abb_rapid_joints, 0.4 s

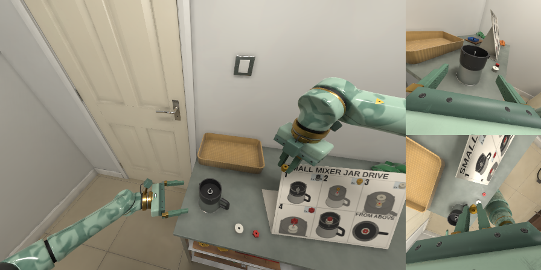R joints 101 54 -92 119 -121 111 -96, 399 -229 330, 1 0 -100, -82 -57 0, 17. L joints 14 40 -43 90 144 -46 88, 399 101 109, 27 -94 -20, -96 -28 1, 110. Torso joints 423. Base. Head 3 40. Camera 125 5 670, 76 4 -64, 5 -100 0
T_ROB_R: MoveAbsJ [101.3,54.0,-92.4,118.8,-120.7,111.1,-96.0], vmax, fine, tool0;
T_ROB_R: g_MoveTo 17.4;
T_ROB_L: MoveAbsJ [14.0,40.4,-43.5,90.1,143.8,-46.0,88.2], vmax, fine, tool0;
T_ROB_L: g_MoveTo 109.9;
Set_torso [423.1];
Set_base [0.0,0.0,0.0];
Set_head [3.1,40.0];

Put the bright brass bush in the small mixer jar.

T_ROB_R: MoveAbsJ [97.9,47.4,-93.5,117.1,-122.0,107.1,-97.4], vmax, fine, tool0;
T_ROB_R: g_MoveTo 0.0;
T_ROB_L: MoveAbsJ [14.2,35.6,-44.1,85.1,142.6,-46.0,85.6], vmax, fine, tool0;
Set_base [-0.1,-0.1,0.0];
Set_head [3.2,40.0];
